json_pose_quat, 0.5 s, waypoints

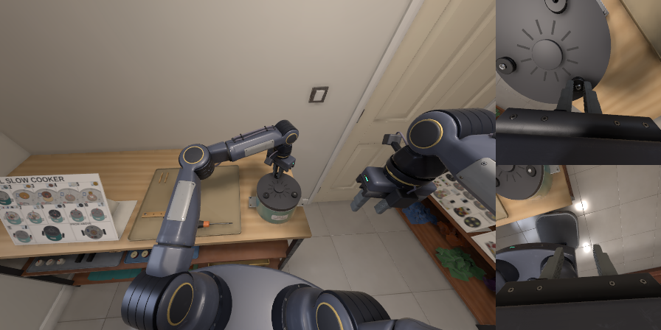R 282 -264 1222, 0 0 -100, 0 -100 0, 48. L 534 -71 1024, 0 0 -100, 65 76 0, 16. Base. Camera 52 8 1593, 67 8 -74, 11 -99 0
{"right": {"position": [0.282, -0.264, 1.222], "rotation": [0.001, -1.000, 0.000, 0.001], "gripper": 0.048}, "left": {"position": [0.534, -0.071, 1.024], "rotation": [0.001, 0.349, 0.937, 0.000], "gripper": 0.016}, "base": [0.000, 0.000, 0.000]}

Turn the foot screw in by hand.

{"right": {"rotation": [0.000, -1.000, 0.001, 0.001]}, "left": {"position": [0.535, -0.071, 1.024], "rotation": [-0.001, -0.230, 0.973, 0.001]}, "base": [0.000, -0.001, 0.000]}
